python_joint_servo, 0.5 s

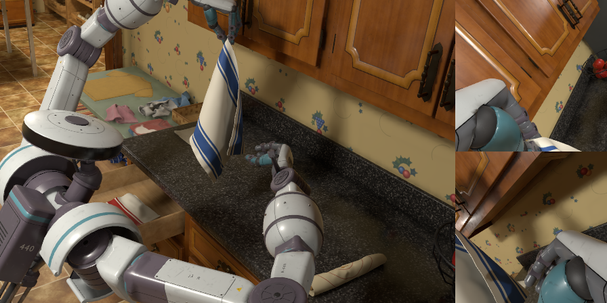R joints -29 110 73 120 147 -17 26, 673 -104 1175, -13 94 -31, 97 18 15, 28, tips 21 34 153, 30 82 154, 6 82 154. L joints -10 142 101 87 101 -79 18, 684 79 1491, 33 -6 -94, -74 61 -30, 0, tips 20 -48 154, 30 -64 155, 6 -58 153. Torso joints 300. Base. Camera -306 -1171 1957, 55 68 -47, 79 -60 6
right.servo_j([-0.507, 1.922, 1.281, 2.092, 2.569, -0.289, 0.446])
right.gripper.move(0.028)
right.move_thumb(0.021, 0.034, 0.153)
right.move_index(0.030, 0.082, 0.154)
right.move_middle(0.006, 0.082, 0.154)
left.servo_j([-0.177, 2.471, 1.762, 1.520, 1.762, -1.374, 0.310])
left.gripper.move(0.000)
left.move_thumb(0.020, -0.048, 0.154)
left.move_index(0.030, -0.064, 0.155)
left.move_middle(0.006, -0.058, 0.153)
torso.move(0.300)
base.move(0.000, 0.000, 0.000)

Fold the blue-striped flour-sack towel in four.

right.servo_j([-0.651, 1.893, 1.307, 2.170, 2.466, -0.106, 0.661])
right.move_thumb(0.021, 0.033, 0.153)
right.move_index(0.030, 0.082, 0.155)
right.move_middle(0.006, 0.081, 0.154)
left.servo_j([-0.181, 2.468, 1.765, 1.525, 1.764, -1.369, 0.302])
left.move_thumb(0.025, -0.083, 0.138)
left.move_index(0.028, -0.039, 0.144)
left.move_middle(0.007, -0.049, 0.148)
torso.move(0.302)
